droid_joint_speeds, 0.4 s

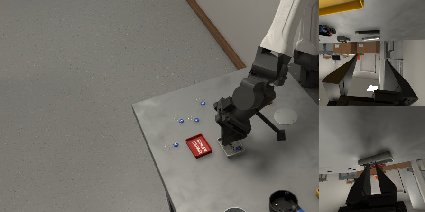R joints 33 2 135 9 124 40, 384 -176 16, 69 -22 -69, 30 95 0, 18. L joints -18 -54 146 35 64 -28, 285 315 137, 82 -19 -55, 32 94 14, 75. Camera 685 635 960, -13 -73 -67, -94 30 -14

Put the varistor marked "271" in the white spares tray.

[0.00, -0.16, -0.04, 0.18, -0.03, -0.09, 0.76, 0.00, 0.00, 0.00, 0.00, 0.00, 0.00, 0.00]
